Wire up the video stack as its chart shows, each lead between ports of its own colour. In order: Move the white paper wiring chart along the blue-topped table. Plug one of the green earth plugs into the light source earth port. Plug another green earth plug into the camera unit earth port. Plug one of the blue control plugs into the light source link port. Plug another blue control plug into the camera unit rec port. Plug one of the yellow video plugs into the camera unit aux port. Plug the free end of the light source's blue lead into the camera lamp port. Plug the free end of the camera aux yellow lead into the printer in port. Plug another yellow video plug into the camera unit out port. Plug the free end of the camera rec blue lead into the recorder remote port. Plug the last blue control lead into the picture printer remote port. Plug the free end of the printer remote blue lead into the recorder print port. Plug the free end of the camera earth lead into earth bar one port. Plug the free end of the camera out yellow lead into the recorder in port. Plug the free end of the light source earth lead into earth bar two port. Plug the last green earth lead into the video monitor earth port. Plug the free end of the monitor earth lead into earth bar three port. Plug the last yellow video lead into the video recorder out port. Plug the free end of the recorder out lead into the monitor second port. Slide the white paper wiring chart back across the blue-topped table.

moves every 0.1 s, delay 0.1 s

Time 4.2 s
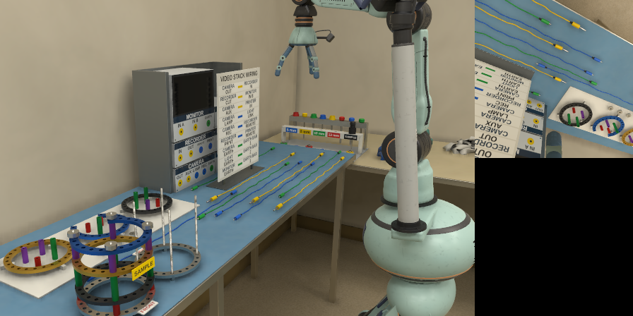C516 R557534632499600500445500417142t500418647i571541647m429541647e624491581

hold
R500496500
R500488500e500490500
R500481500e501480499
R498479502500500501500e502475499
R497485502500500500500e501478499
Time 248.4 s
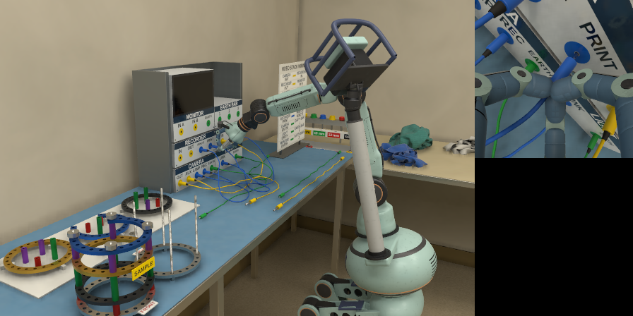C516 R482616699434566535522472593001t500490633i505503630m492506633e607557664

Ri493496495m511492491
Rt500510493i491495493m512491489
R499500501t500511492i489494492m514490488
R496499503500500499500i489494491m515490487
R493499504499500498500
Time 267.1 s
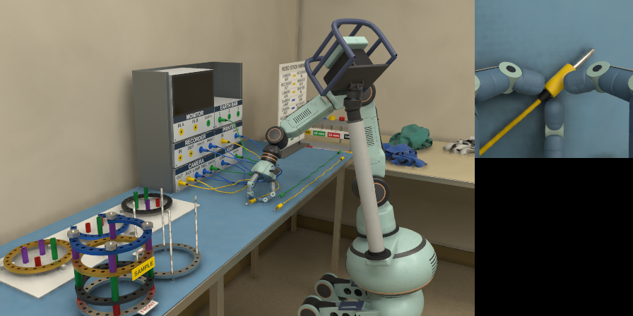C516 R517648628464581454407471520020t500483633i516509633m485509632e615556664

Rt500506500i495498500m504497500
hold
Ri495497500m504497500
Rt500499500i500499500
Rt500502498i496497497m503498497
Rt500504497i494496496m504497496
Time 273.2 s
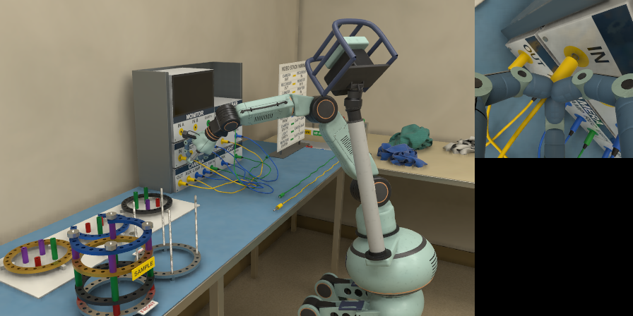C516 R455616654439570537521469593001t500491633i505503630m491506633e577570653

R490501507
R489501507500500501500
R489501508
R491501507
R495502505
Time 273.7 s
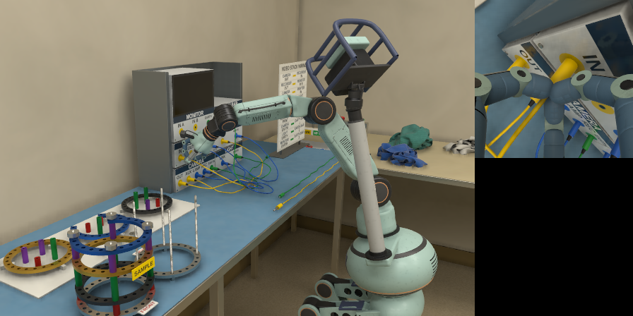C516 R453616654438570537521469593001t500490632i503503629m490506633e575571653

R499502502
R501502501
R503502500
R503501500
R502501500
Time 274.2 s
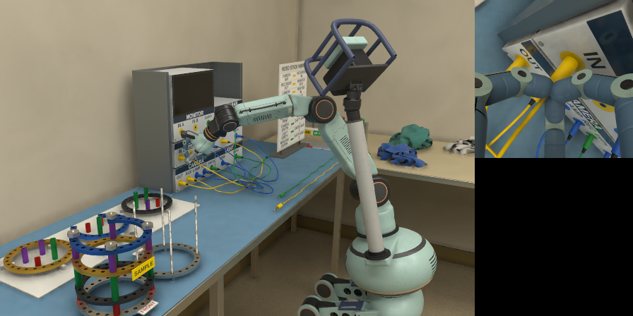C516 R454616654438569537521470593000t500491633i504503630m492506634e577570653

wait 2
R502500500t500511492i491494492m513491488
R503498499t500503495i499499497m505496493
R508489496t500494499i508504501m496501498
R514477492t500491500i511506502m492503499
R525465488t500492501
R532463491500502500500
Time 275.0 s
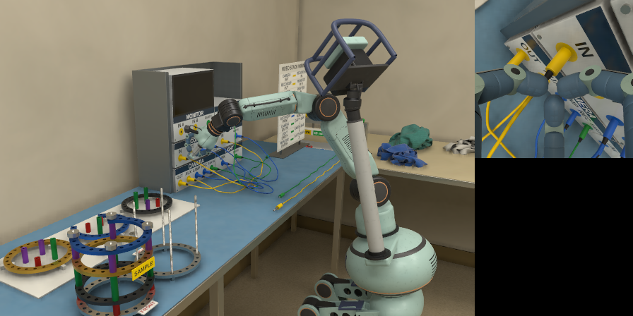C516 R459609652438569537522469593014t500484633i512507631m488507632e580568653

R538468513500507501500t500499500
R539478539499512503500
R536486556499516504500
R534490561499518504500
R532491562500518505500
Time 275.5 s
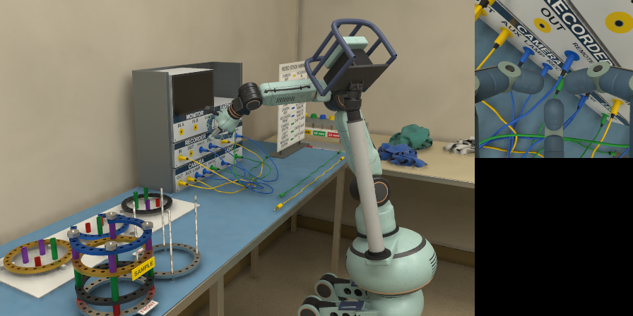C516 R479596669443567548540472587020t500482633i516509632m484509632e597560659

R533491563501519506500
R533492564501520506500
R532493562501520506500
R532493563502521506500
R532493563503521506500
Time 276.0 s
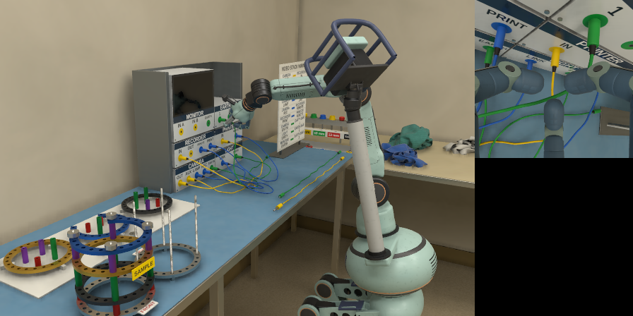C516 R497591703456560566571479567020t500482633i516509632m484509632e611556664

R532495563503521505500
R532497561503520504500
R533502561502520502500
R534508561500519500500
R534518557497516496500
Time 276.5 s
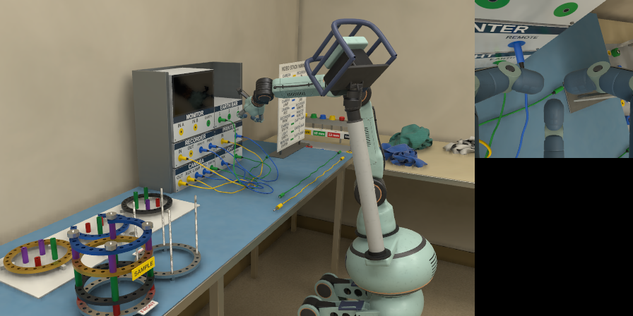C516 R516590738479555581592483535020t500482633i516509632m484509632e613556663

R534529550492512491500
R530542537486504488500
R525552526482498486500
R520557519483496488500
R514556515487497492500
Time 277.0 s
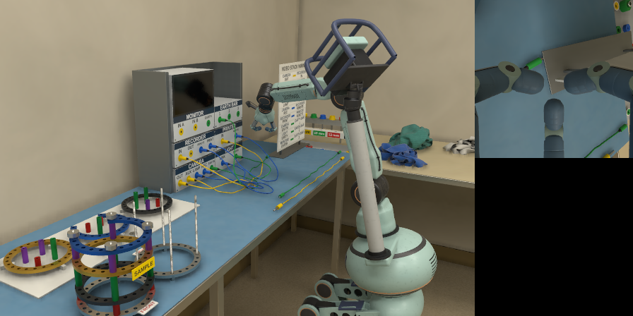C516 R533612759500574568591472531021t500482633i516509632m484509632e605558667

R509553513492498496500
R506551512495499498500
R503542509
R501530506
R500516503
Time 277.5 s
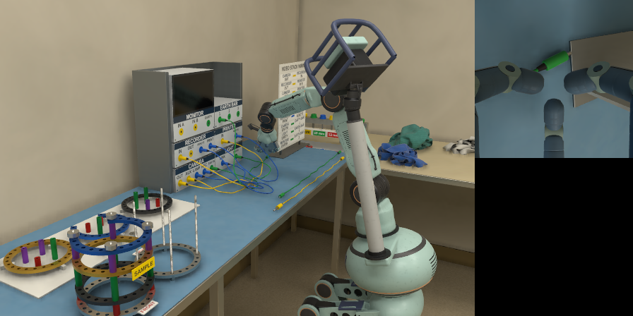C516 R536638765503581559588470537021t500482633i516509632m484509632e598562674

R500505501
R500500500500499501500
hold
R500500500500500500500
R500501501
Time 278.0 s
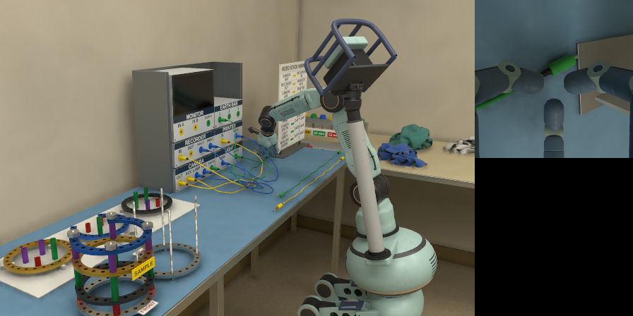C516 R536641766502581559588471537021t500482633i516509632m484509632e597562675

R500505507
R500509513
R500512513
R500513509
R500512505
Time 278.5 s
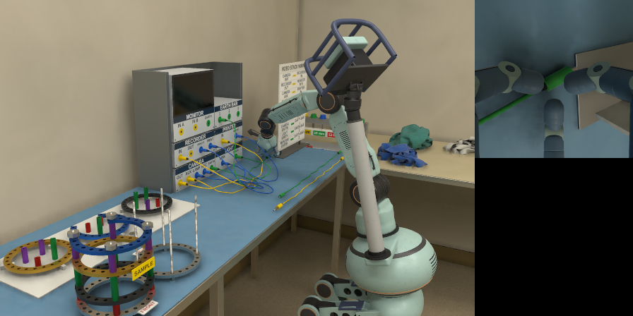C516 R536645770502581559588470537021t500482633i516509632m484509632e595564678

R501510501
R500506500
hold
R501504500
Rm500499500
Rt500505500i496498500m504497500
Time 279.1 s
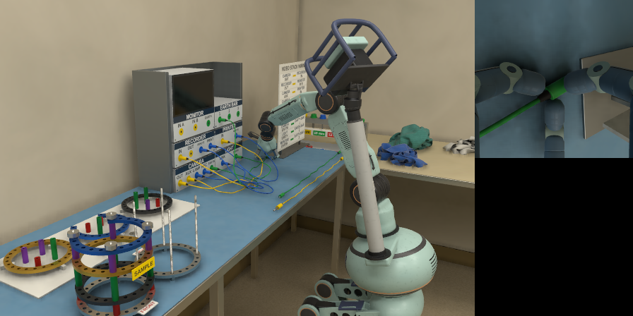C516 R536648771502581559588471537020t500483632i516509632m484510632e594565679

R501504500500500499500
Ri496498500m504497500
Rt500504500i496497500m504497500
Ri500499500m501498500
Rt500500499i498499498m502498498
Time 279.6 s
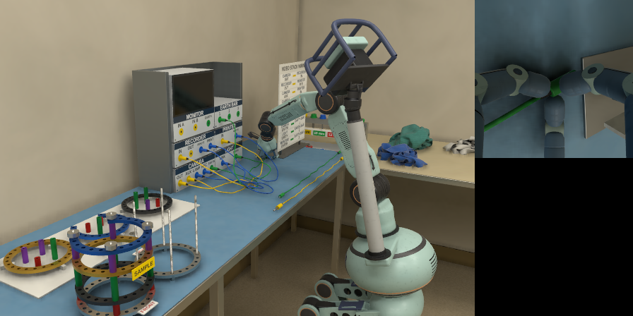C516 R536648771502581559588471537011t500488632i512507633m488507633e594565679

Rt500503498i494497497m505496497
Ri494497497m505496496
Rt500504498i494497497m506496496
R500502501t500503498i496498499
R500501501
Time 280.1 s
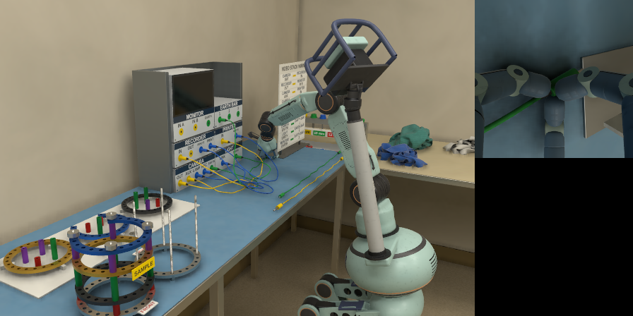C516 R536648771502581559588471537007t500488632i508505629m489507633e594565679

R500500501t500504497i497498499m506496495
Rt500505497i497498499m507495495
R500499500
R500497500
R500493500t500504498i499500501m504496497
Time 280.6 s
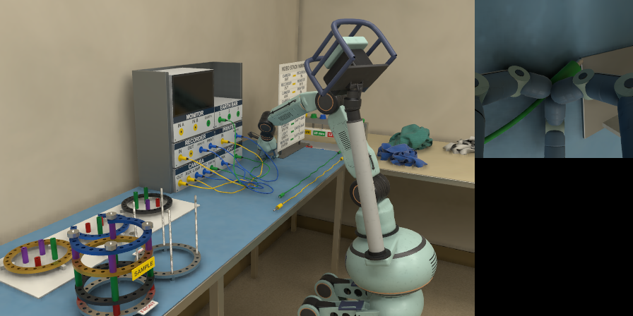C516 R536648771502581559588470537003t500489632i505503628m491506631e594565679

R500489500
R500482500
R500478500i499499500m505496497
R500485500
R500494500
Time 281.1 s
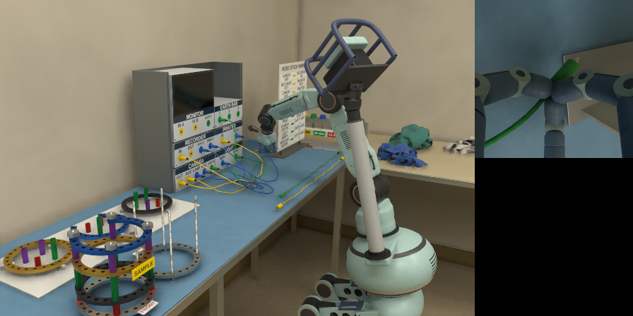C516 R536639771502581559588471537002t500490632i505503629m491506632e595564677

hold
hold
R500486494502495499500t500505497i497498499m506495496
R499470487504489498500t500507495i495497496m509494493
R499454478506483497500t500508495i494497496m510494493
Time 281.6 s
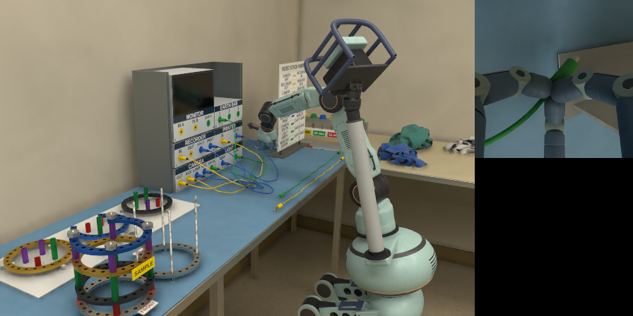C516 R536634769500580560586469541002t500490632i505503629m491506632e597563676

R497445473506478496500
R494440469505476495500t500509494i493496495m511492491
R490443466502475494500t500510493i491495493m513491489
R481457463493474495500t500511492i490494492m514491488
R471471461484473497500
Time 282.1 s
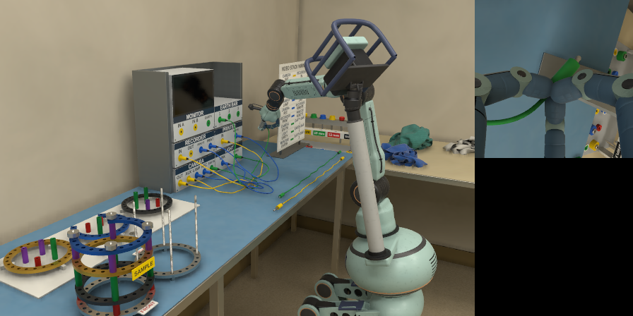C516 R532605753480576562558459570001t500491633i505503629m492506633e613556661

R465473459487471502500
R463471459495471509500
R462474466501476513500
R459482478504482514500
R465497494503490509500
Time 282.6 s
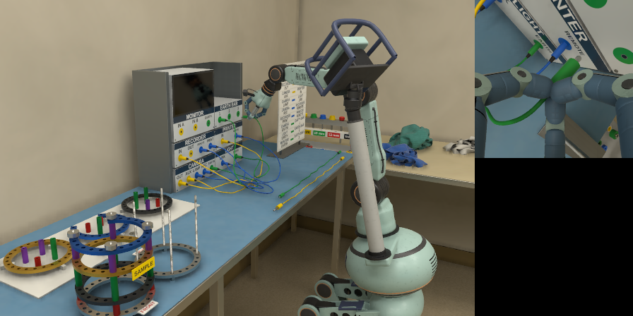C516 R512590731448577536520470593001t500491633i505503629m492506633e615555660

R473508504501495504500
R485508505500498502500t500509493i492495494m512491490
Rt500508495i494496496m510493492
R501500500
hold
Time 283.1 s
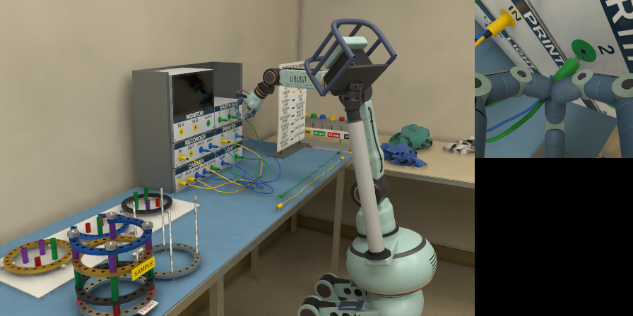C516 R503591731441573534515469594001t500491633i505503630m492506633e612556662

hold
hold
R498498499
R497496499500501499500
R497498500
R497500501
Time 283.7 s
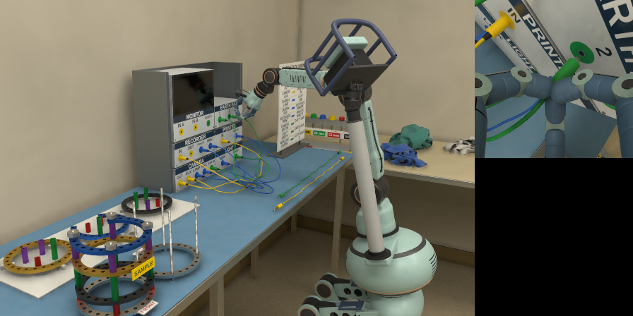C516 R502591731441573534516469594001t500491633i505503630m492506633e611556663

R497503503
R497505504
R497502503
R497499502t500509494i493495495m511492491
Rt500510493i492495494m513491490
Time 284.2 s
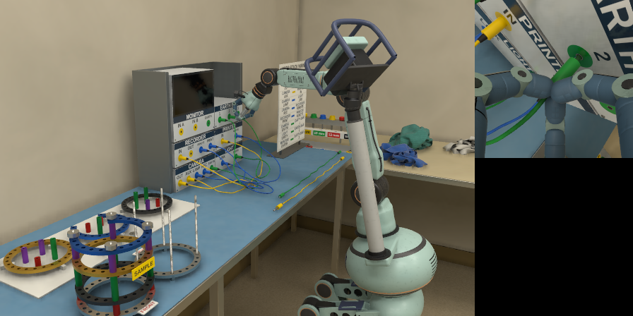C516 R501591733441573534516469594001t500491633i505503630m492506633e609557664

Rt500511492i490494492m514491488
Rm515490488
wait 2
R496500502499501499500
R493500503499502498500
R491500504
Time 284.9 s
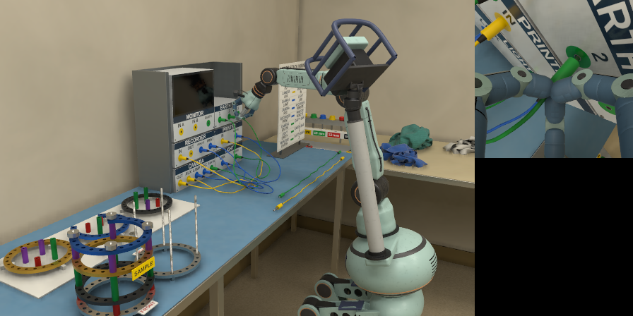C516 R500591733442574534516469594001t500491633i504503630m492506633e608557665

R490500505
R490501507
R490501506
R490501506
hold
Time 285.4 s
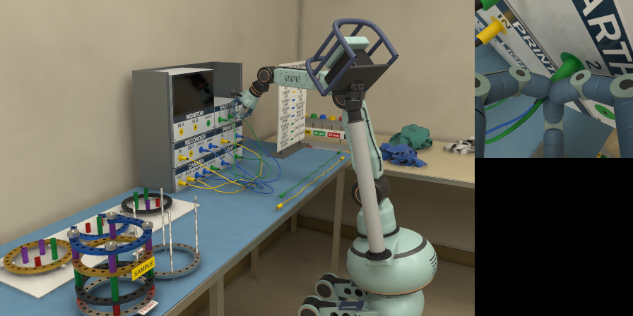C516 R499591733444575534516469594001t500490633i503502629m490505633e605558666

R494502503
R498502501
R500502500
R502501499
hold
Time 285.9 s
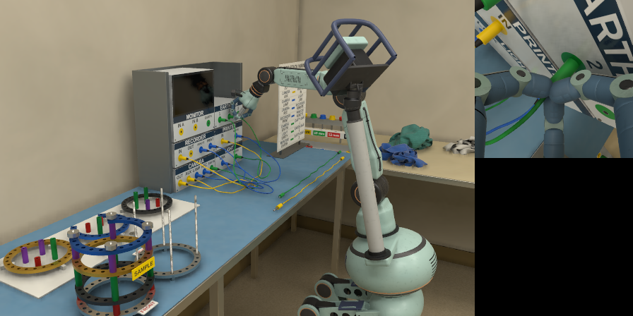C516 R499591733443575535517469594001t500490633i504503630m491506634e607558666

R501500499t500509494i494496495m511493490
hold
hold
Rm511492491
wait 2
R501499500
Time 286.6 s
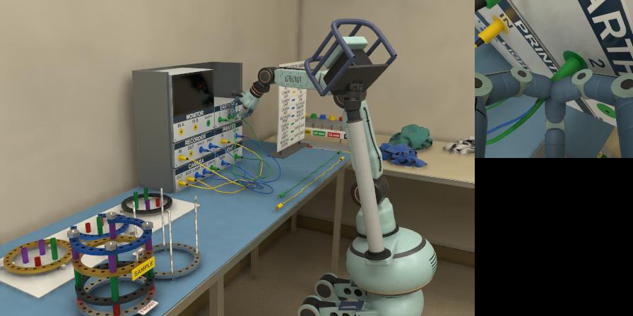C516 R499591733443575535517469594001t500491633i505503630m492506634e607557665

hold
Rt500510493i492495494m512492490
Ri491494493m513491489
Ri492495494m512492490
Rt500508494i494496495m510493491
R502499499t500501497i500500499m503497495
R505493496t500494499i508504501m495501498
R511484491500498499500t500491500i511506502m492503499
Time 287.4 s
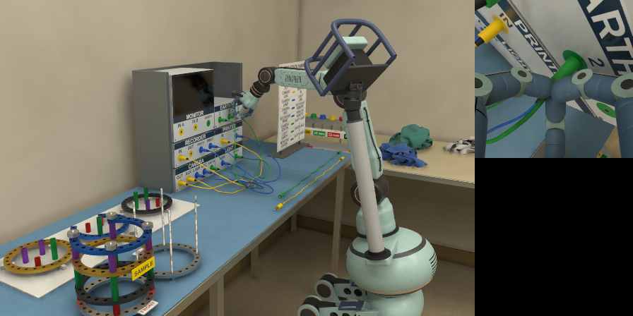C516 R499591733443575535517469594001t500491633i505503631m492506634e607557665

R518488479500491495500
R524507463502480490500t500496500
R527522452503471487500
R529528447502467487500
R529531446501464488500
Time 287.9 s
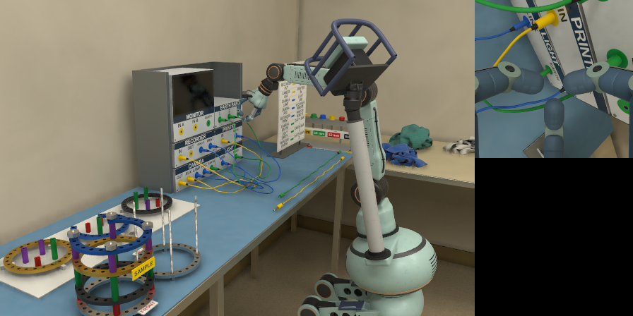C516 R510592718446581522488466593020t500482633i516509633m485509633e617555659

R529531445500463490500
R528531447499463492500
R528531447498462494500
R528531446497461496500
R529532446495461498500
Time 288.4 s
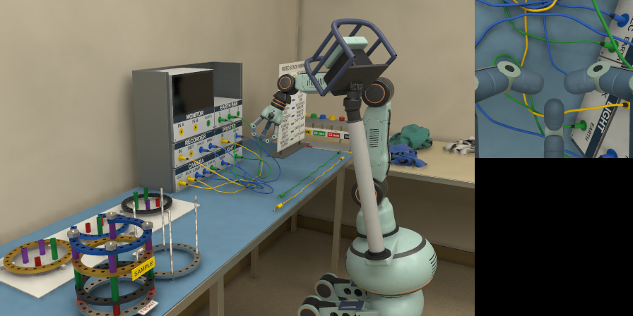C516 R526609687456589489427471561021t500482632i516509633m484509633e630554653

R529532446493461499500
R527531448492462501500
R524534451491465502500
R521538455490470502500
R515537466491479502500
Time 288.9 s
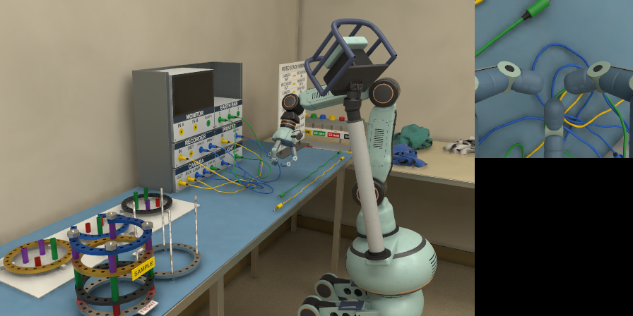C516 R542627657475586454404473501021t500482632i516509633m484509633e635554653

R507533479495488501500
R503524489498495500500
R500510496
hold
R500500500
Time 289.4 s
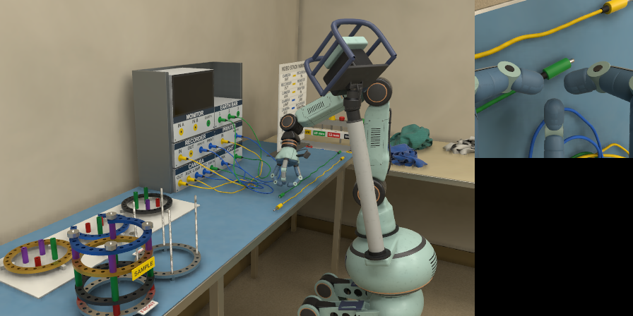C516 R546641646485581443406470483021t500482632i516509633m484509633e630554656

hold
R499503498
R498508493
R498512491
R498514492
R499514495
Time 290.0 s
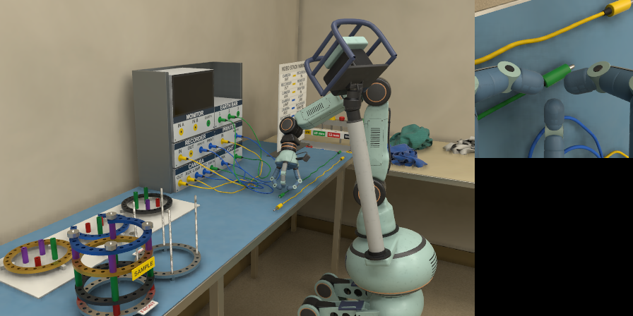C516 R545644644485581443406471483021t500482632i516509633m484509633e629554658

R499512498
R500508500
hold
Rm499499500
Rm499498500
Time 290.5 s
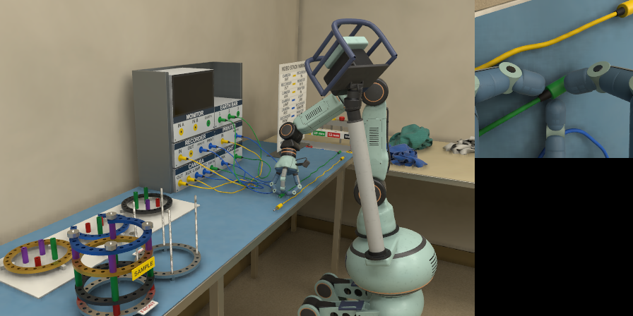C516 R545648643485581444406471483020t500483632i516509633m485511632e627554659

Rt500499502
Rt500504502i496498500m503496501
Rt500504501
Rt500505500i496498500m503496500
Rt500505500i496497500m504496500
Rt500504500i499500500m504496500
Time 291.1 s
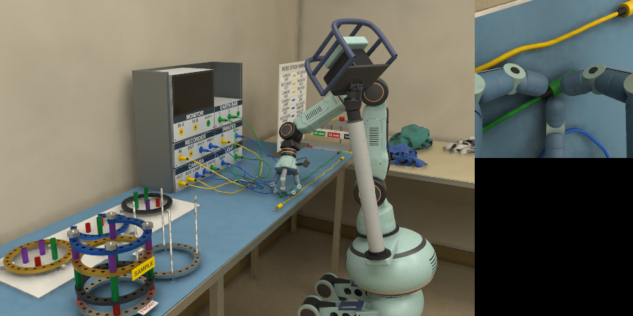C516 R545648643485581444406471483013t500486633i513507633m488509633e627554659

Rt500500499i499500499m500498499
Rt500503497i494497497m504496496
Rt500504498i493496497m505496496
Rt500504498i493496497m506495496
R500502498i495497498
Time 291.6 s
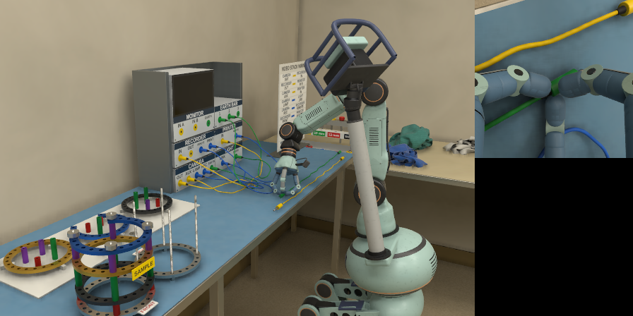C516 R545648643484581444406470483009t500488632i510506631m489508633e627554659

R500501498i497498499m505496496
R500500499
R500499499
R500498500
R500496500t500504498i499499500m505496497
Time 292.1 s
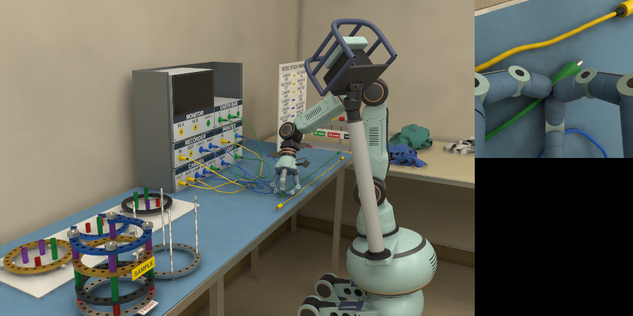C516 R545648643485581443406471483004t500489632i507504629m491507632e627554659

R500492500i499499500
R500486500
R499478500t500504498i498499500
R500479500
R500490500m505496496
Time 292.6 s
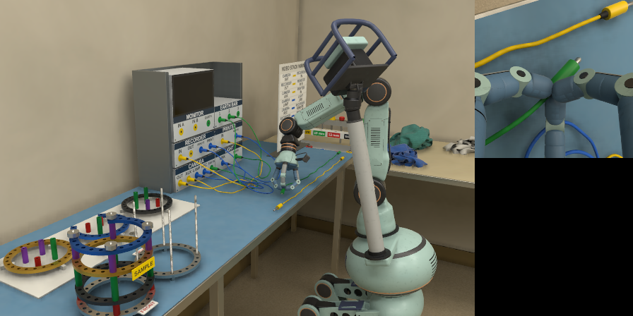C516 R545642643485581443406471483003t500490632i506503629m491506632e630554658

hold
hold
hold
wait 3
R499501500
hold
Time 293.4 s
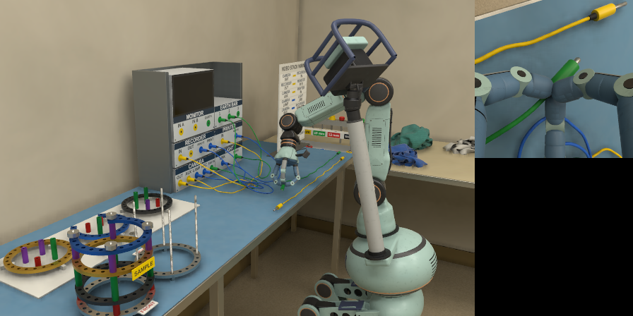C516 R545639643485581443406471483002t500490632i505503629m491507632e631554657

R500500500
hold
R499498502501501500500t500505496i497498498m507495495
R492492511504508500500t500507495i495497496m509493493
R484483522507517500500i494496496m510493492
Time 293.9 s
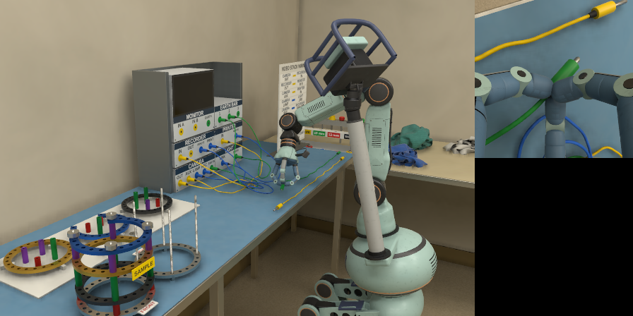C516 R544639644484582445405471485002t500491632i505503629m492507632e631554658

R477474534510527500500t500508495
R470467542511534500500i494496496m510492492
R466464544509538502500
R464463545507540503500t500509493i492495494m512491490
R463461543504540505500t500511493i491494493m513491489
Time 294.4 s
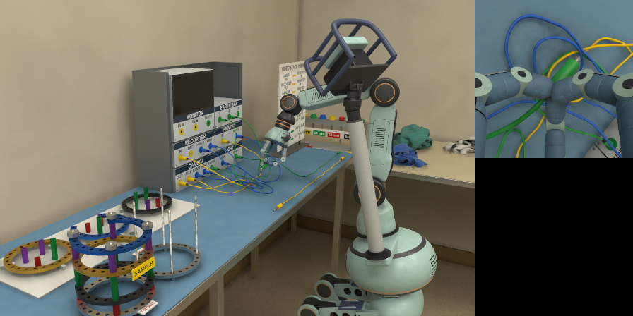C516 R528622665459588476412469536001t500491633i505503630m492506633e636554656

R461461540502540507500t500511492i490494492m514490488
R460461535500539508500
R458459531498539510500t500511492
R457460522497537511500
R456462515497535512500
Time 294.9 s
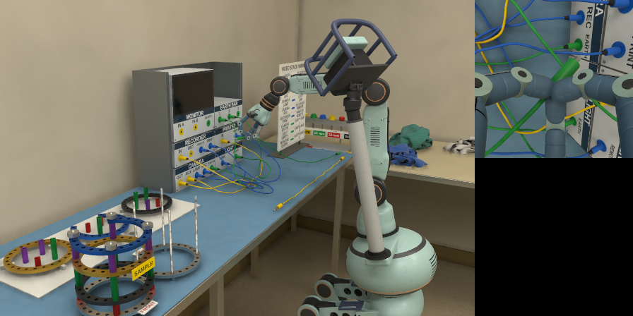C516 R506600686444582512463462585001t500491633i505503630m492507633e628554660

R454472514497531513500
R455484515497525513500
R462498514499515509500
R472508512500507505500
R486507507
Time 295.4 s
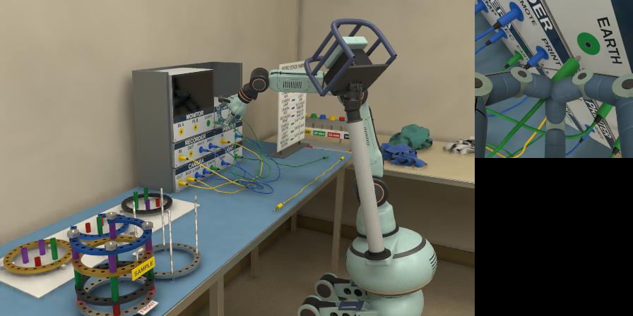C516 R484590694440572534511465593001t500491633i505503630m492507633e609557664

Rt500510493i492495494m512491489
Rt500508494i494496495m510492491
R500501500
hold
hold
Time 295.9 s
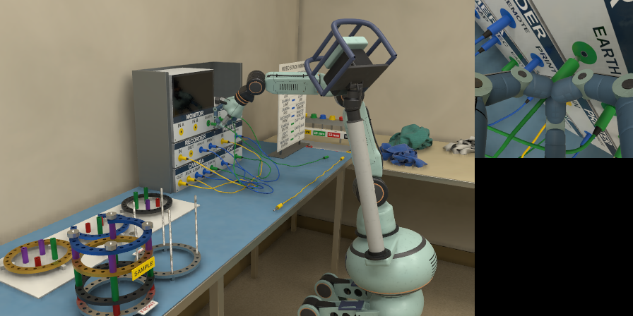C516 R482592695439571535512465593001t500491633i505503630m492506633e606558664

R499498499500502499500
R498496498499504498500
R497497499
R497499501
R498502504
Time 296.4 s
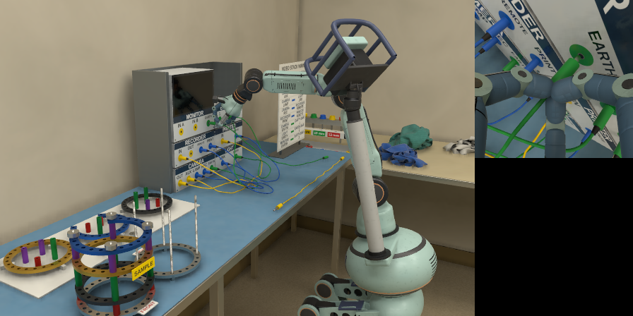C516 R481591695442573536515465593001t500491633i505503630m492507633e603558664

R498505505
R497503503
R497500501
Rt500509494i493495495m511492491
R498500501t500510493i492495494m513491489
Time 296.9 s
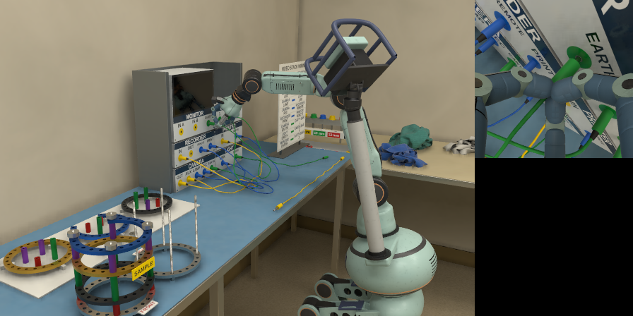C516 R480591696442573536515466593001t500491633i505503630m492506633e602559664

Rt500511492i490494493m514490488
Ri490494492m515490487
hold
Rt500512492
R497500502
R495500504499499499500
R493500505
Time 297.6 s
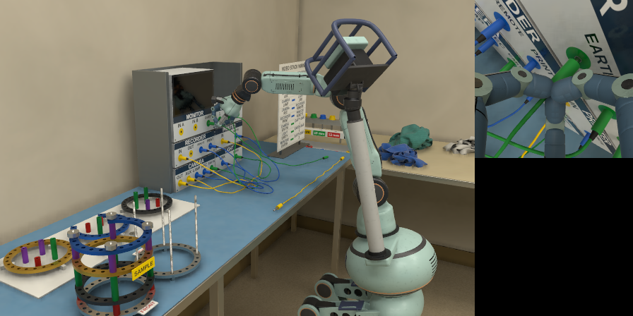C516 R480591696442573536515466593001t500491633i505503630m492506633e601559664

R491501506
R489502507
R489502507
R490501506
R491501506
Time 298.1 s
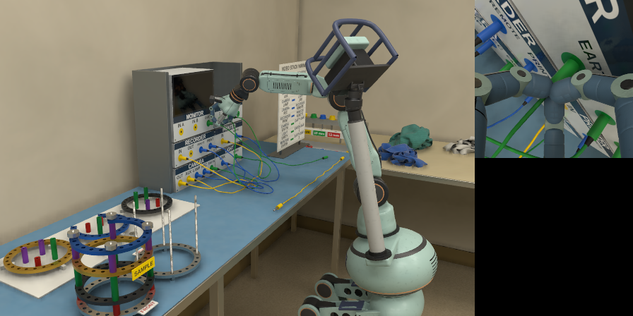C516 R478591697442574535513466593001t500490633i504502629m491506633e598560665

R494501504
R498501501
R501501500
R502501499
R502501500
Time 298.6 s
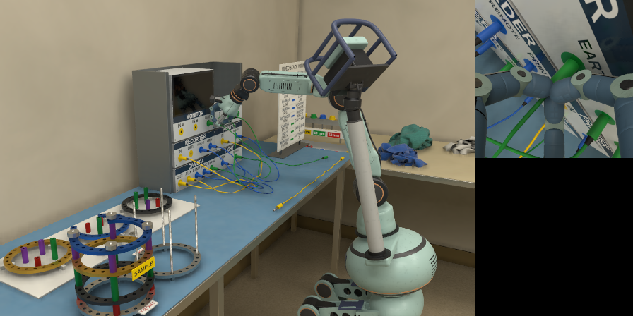C516 R478591697442573535514466593001t500491633i504503630m491506634e600559665

Rt500511492i492494493m514491488
R501500500t500509494i493495495m511492491
hold
Rt500509493m512491490
R501499499t500505495i497497497m507494493
R502497498t500497497i505502500m499499496
